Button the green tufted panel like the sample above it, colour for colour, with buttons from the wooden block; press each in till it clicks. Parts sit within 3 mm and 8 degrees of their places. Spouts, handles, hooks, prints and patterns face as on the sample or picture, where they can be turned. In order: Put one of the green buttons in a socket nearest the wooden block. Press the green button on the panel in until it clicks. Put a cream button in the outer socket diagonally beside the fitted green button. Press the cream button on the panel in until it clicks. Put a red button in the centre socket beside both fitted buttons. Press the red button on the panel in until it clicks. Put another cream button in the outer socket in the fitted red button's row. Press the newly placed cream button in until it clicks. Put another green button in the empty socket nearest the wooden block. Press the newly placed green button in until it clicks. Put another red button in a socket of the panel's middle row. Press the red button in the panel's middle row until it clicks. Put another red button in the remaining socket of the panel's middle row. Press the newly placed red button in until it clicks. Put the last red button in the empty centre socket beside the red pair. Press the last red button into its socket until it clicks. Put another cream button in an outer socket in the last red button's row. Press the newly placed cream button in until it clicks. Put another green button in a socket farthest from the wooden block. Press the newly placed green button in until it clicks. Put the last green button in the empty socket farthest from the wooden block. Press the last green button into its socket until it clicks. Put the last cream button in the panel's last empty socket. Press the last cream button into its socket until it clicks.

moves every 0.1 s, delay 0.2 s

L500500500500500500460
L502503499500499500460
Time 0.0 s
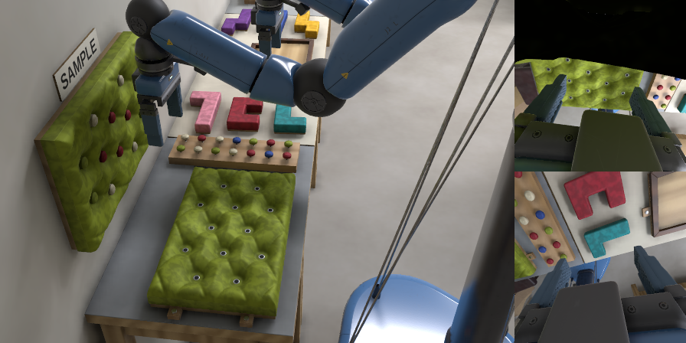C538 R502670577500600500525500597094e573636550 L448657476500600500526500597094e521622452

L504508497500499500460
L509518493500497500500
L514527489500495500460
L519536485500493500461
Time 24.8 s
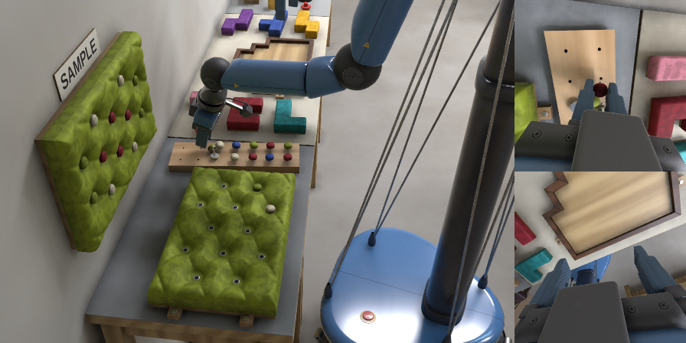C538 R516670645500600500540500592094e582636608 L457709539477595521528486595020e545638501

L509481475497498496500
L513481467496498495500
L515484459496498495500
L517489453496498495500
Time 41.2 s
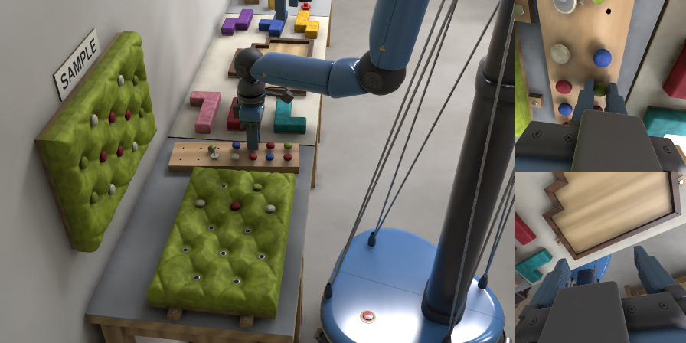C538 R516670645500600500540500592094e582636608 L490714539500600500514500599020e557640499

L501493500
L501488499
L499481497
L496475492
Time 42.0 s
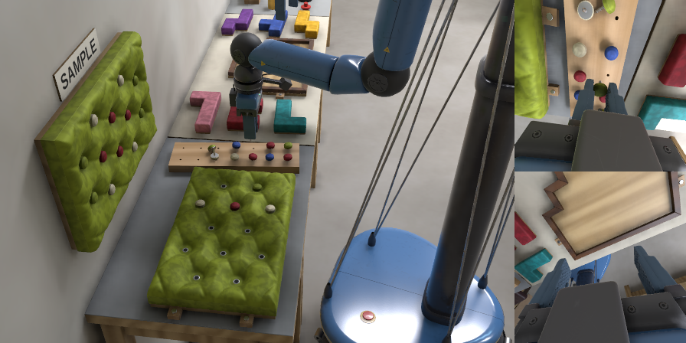C538 R516670646500600500540500592094e582636608 L486701530500600500514499599020e559641498

L480500454
L480500453
L481502456
L484506460
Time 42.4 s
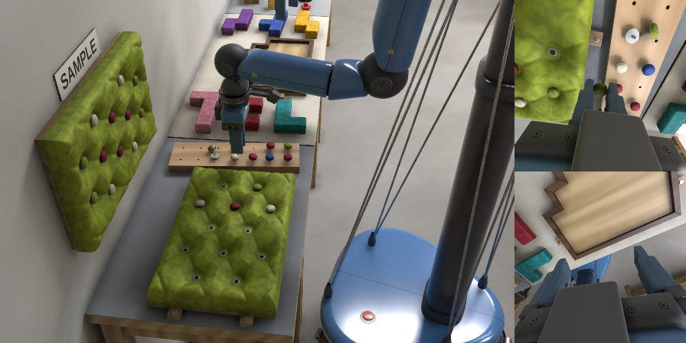C538 R516670645500600500540500592094e582636608 L478701510501600501514499599020e557641496

L488510469
L492514480
L495513490
hold
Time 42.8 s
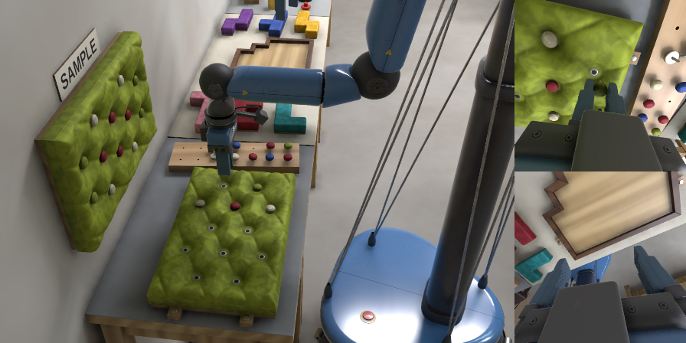C538 R516670645500600500540500592094e582636608 L473706498501600500514500599020e552640495

hold
L501499500
hold
L500502499
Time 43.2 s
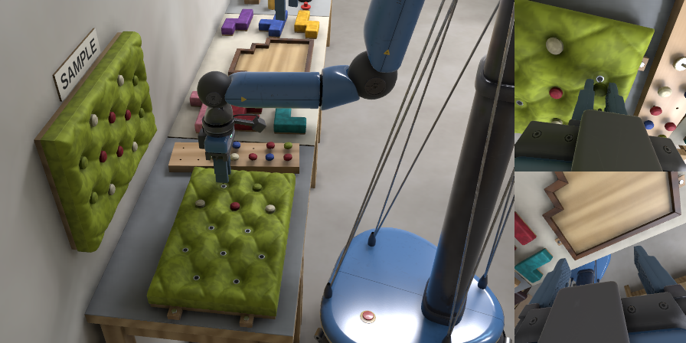C538 R516670645500600500540500592094e582636608 L473706498500600500514500599020e552640495

L500506500500501500500
L500507500
L500507500
L500505500500500501512
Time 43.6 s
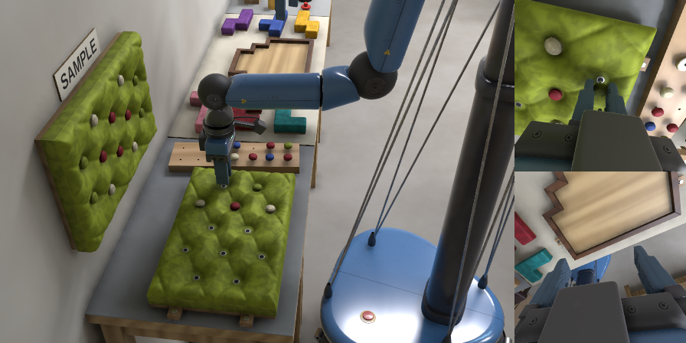C538 R516670645500600500540500592094e582636608 L473709498500600500515500599020e552640495

L500502500
hold
hold
hold
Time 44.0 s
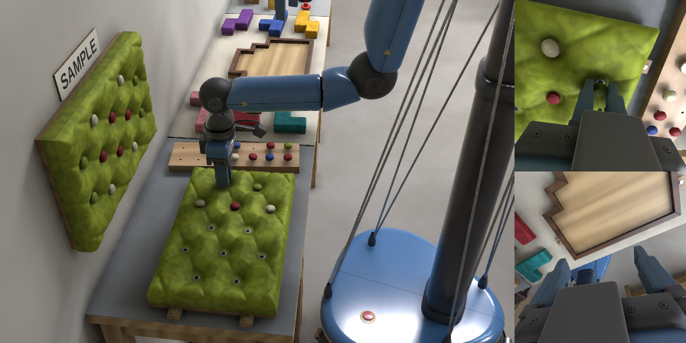C538 R516670645500600500540500592094e582636608 L473710498500600500515500599030e552640495

hold
L500500500500500500468
hold
hold
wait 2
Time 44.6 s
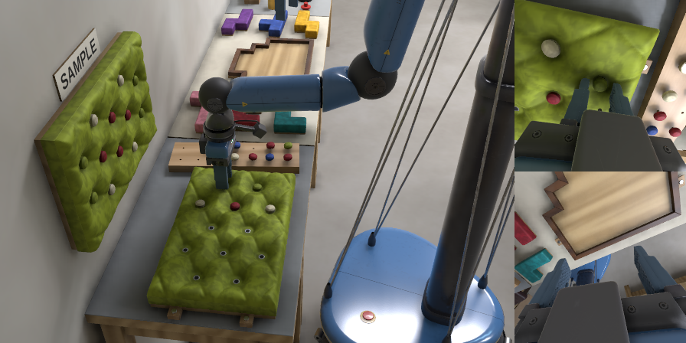C538 R516670645500600500540500592094e582636608 L472710498500600500515500599013e552640495

hold
L500501500
L499505500
L499508500
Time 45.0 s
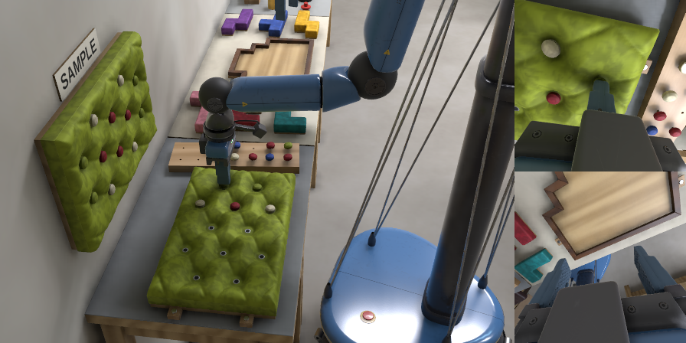C538 R516670645500600500540500592094e582636608 L472710498500600500515500599000e552640495

L499511500
L499512500
hold
hold
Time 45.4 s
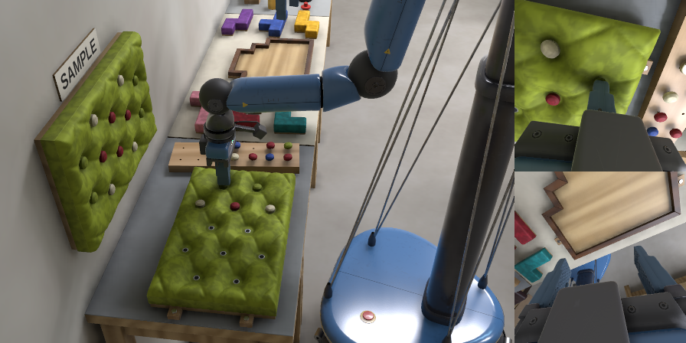C538 R517670646500600500540500592094e582636608 L472711498499600500515500599000e551640495

L499512500
L499510500
L499500500
L499490501500500500536
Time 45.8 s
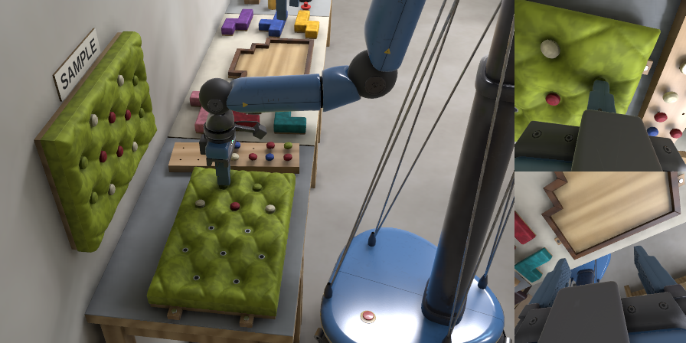C538 R516670646500600500540500592094e582636608 L472711498499600500515500599000e551640495

L502484505500500500500
L509485511
L517489521
L524493530
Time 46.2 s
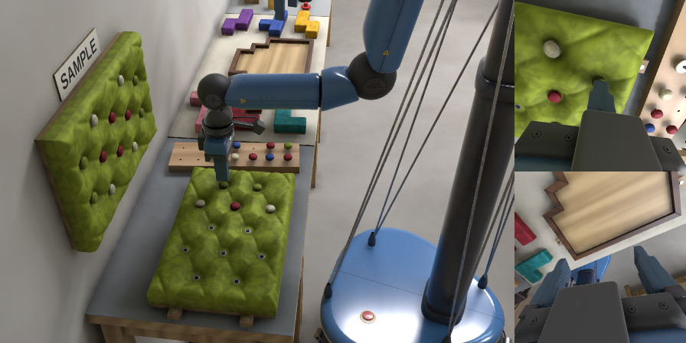C538 R515671645500600500540500592094e582636608 L473706500500600500515500599005e553640495

L529497538
L531500543
L532501545
L532501545
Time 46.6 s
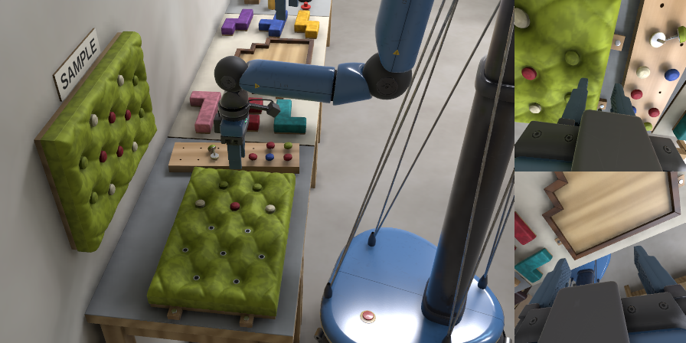C538 R516670645500600500540500592094e582636608 L486704516499600499515501599036e563641495

L529503541
L525506535
L518509525
L511510515
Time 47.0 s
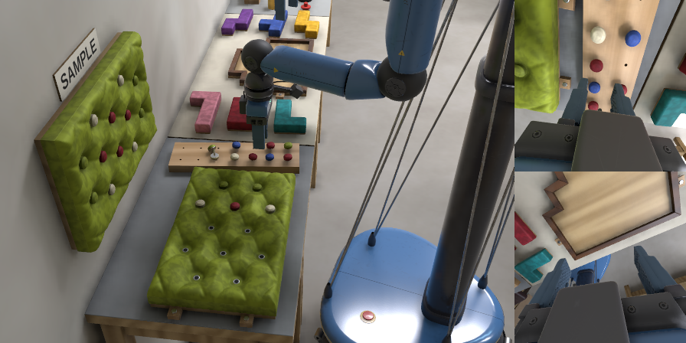C538 R515670645500600500540500592094e582636608 L497705532499600499515501599036e567641494

L504507507
hold
L500500500
hold
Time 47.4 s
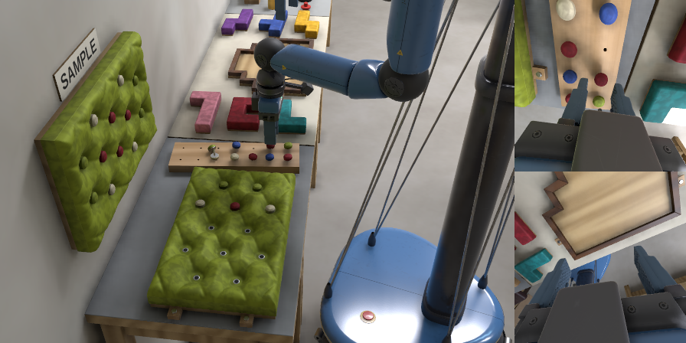C538 R516670645500600500540500592094e582636608 L501708538500600500515501599036e567641494

L500501500
L500508501
L499515502
L499514502
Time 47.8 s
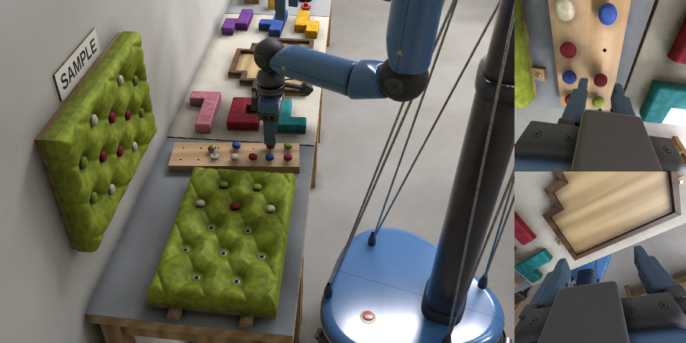C538 R516670645500600500540500592094e582636608 L501710538500600500515500599036e567641494

L499509501
L500504500
hold
hold
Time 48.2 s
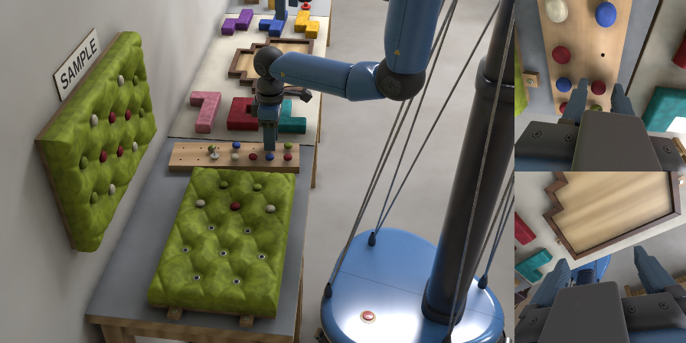C538 R515670645500600500540500592094e582636608 L501714539500600500515500599036e566641494

L501500500501500500464
L500500500
hold
hold
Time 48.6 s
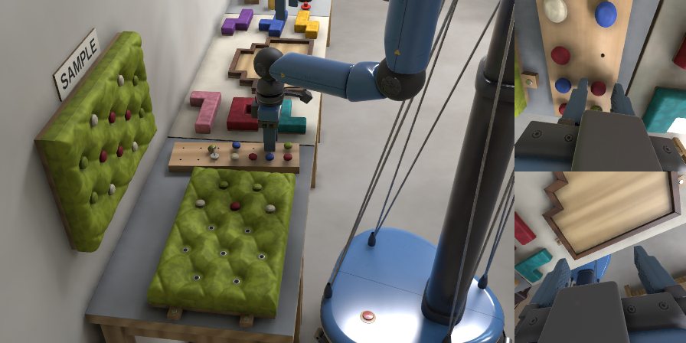C538 R516670645500600500540500592094e582636608 L501714539500600501515499599036e566641494

hold
hold
L500499500
L500496500
L500492500
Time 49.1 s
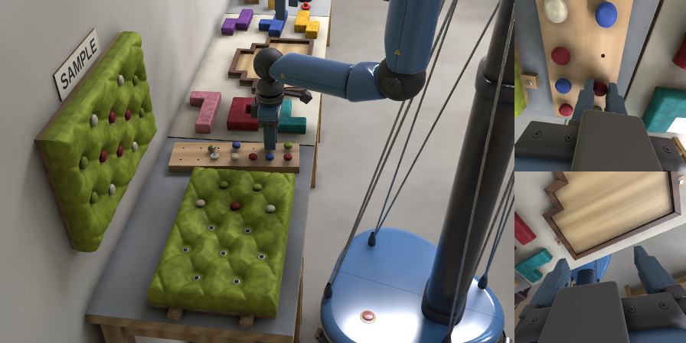C538 R516670645500600500540500592094e582636608 L501714539500600501515499599020e566641494

L500488500
L500482497
L499474491
L497475482
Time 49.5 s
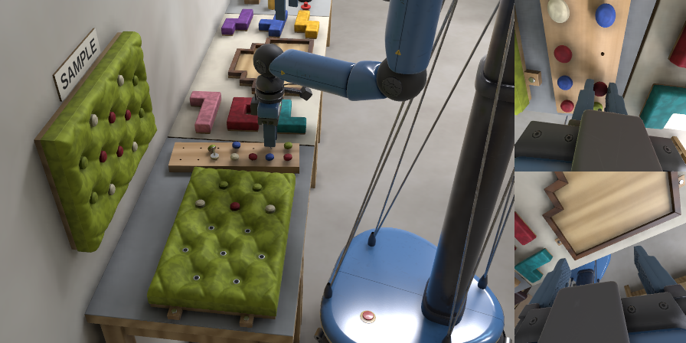C538 R516670645500600500540500592094e582636608 L500709538500600501515499599020e567641494

L495483471
L493491461
L492497453
L491500450
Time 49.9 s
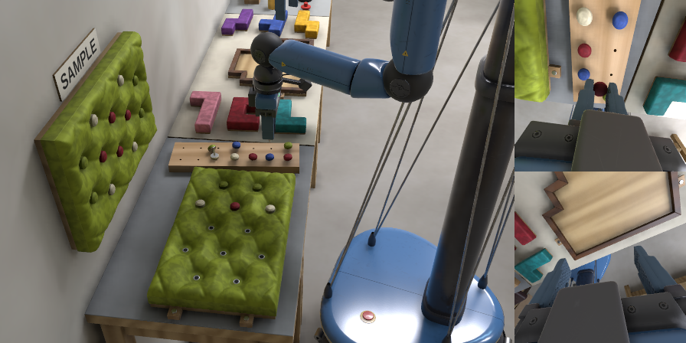C538 R516670645500600500540500592094e582636608 L498701526500600501515499599020e571641492

L490500449
L490500449
L491501449
L491501449
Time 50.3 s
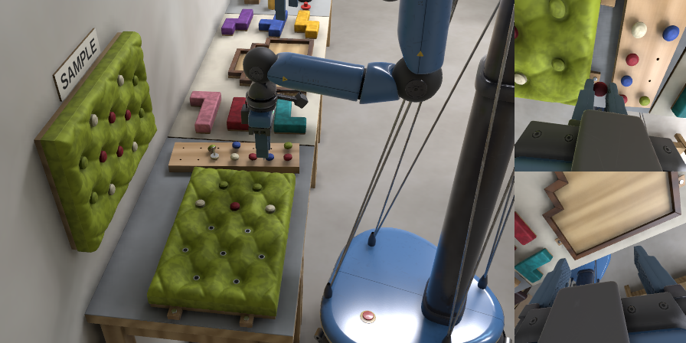C538 R516670645500600500540500592094e582636608 L494700504500600502515498599020e574641493

L490500448
L490500448
L490500449
L491503452
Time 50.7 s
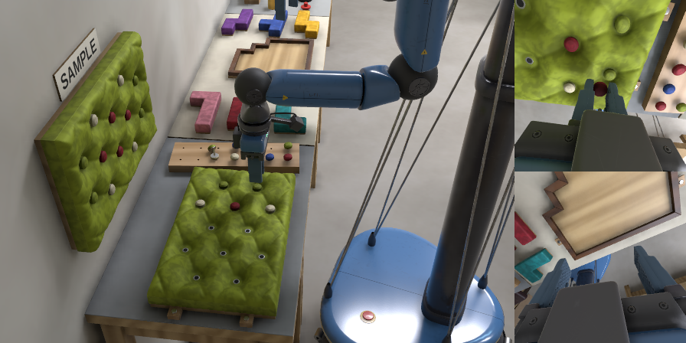C538 R516670645500600500540500592094e582636608 L490701482500600502515498599020e569641495

L492506457
L493510466
L495514477
L498512488
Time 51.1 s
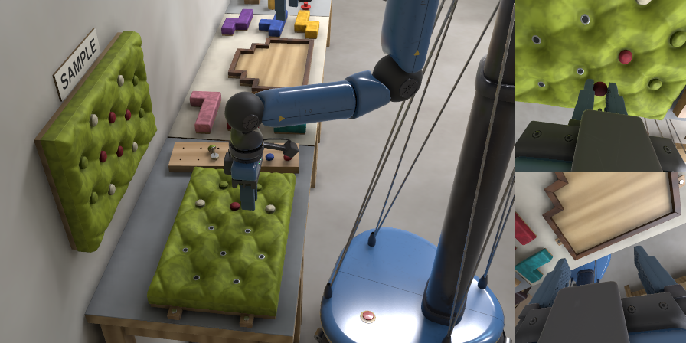C538 R516670645500600500540500592094e582636608 L487703464500600501515499599020e561641492

L499505496
L500501499
hold
hold
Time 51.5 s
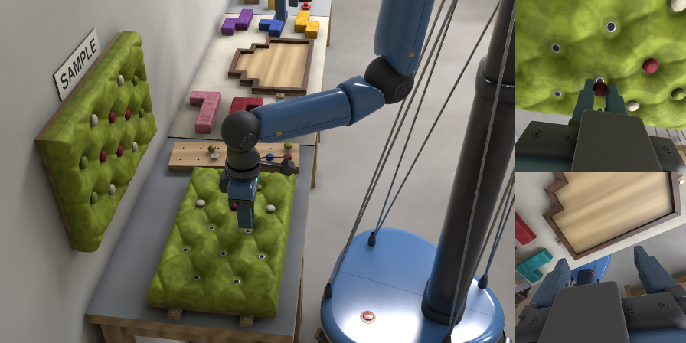C538 R515670645500600500540500592094e582636608 L486706460500600501515499599020e560641491

L500504501499499500500
L500507501
L500508500
L500506500500500500512
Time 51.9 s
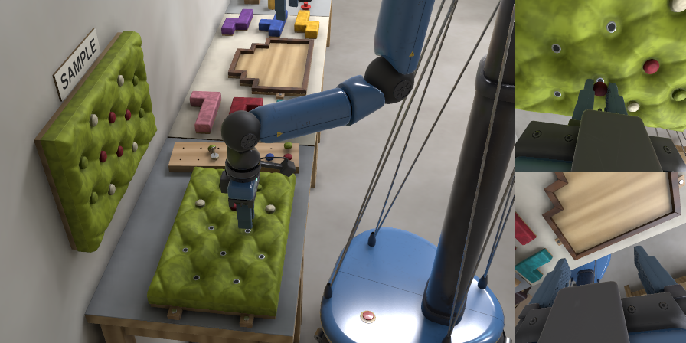C538 R516670645500600500540500592094e582636608 L486708461500600500514500599020e560641492

L500503500
hold
hold
hold
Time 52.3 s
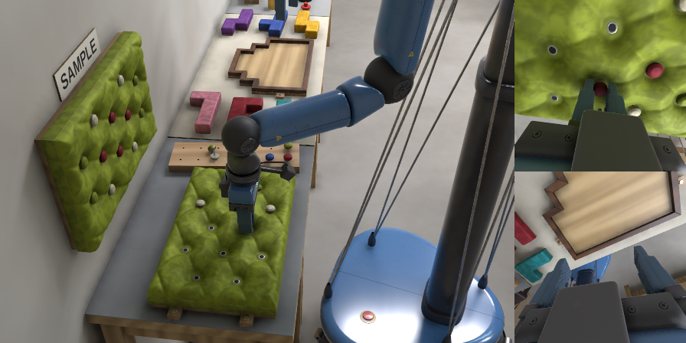C538 R516670645500600500540500592094e582636608 L486710461500600500514500599020e559641491

hold
L500500500500500500468
hold
hold
hold
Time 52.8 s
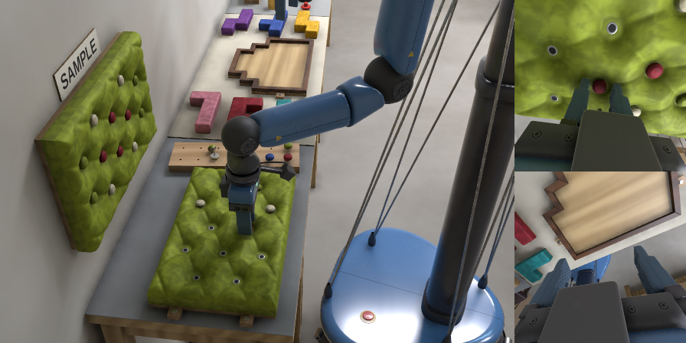C538 R516670645500600500540500592094e582636608 L486710461500600500514500599032e559641491

hold
hold
hold
L501503500
